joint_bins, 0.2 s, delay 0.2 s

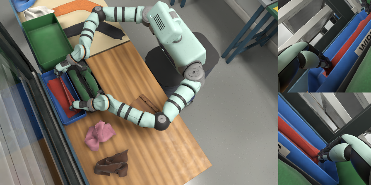R joints 95 58 -64 89 49 -69 88, 775 -174 840, 44 -1 -90, 90 -1 44, 0, tips 15 38 105, 19 44 106, 5 36 104. L joints 100 49 -71 81 47 -41 70, 776 45 840, 44 -24 -86, -80 34 -50, 0, tips 12 -40 104, 18 -39 104, 3 -41 107. Torso joints 72. Base. Camera 741 506 1938, -27 -31 -91, -87 49 8

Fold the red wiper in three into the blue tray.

127 128 128 129 127 127 129 0 128 128 128 128 128 128 128 128 128 126 129 129 130 126 128 129 0 128 128 128 128 128 128 128 128 128 128 128 128 128
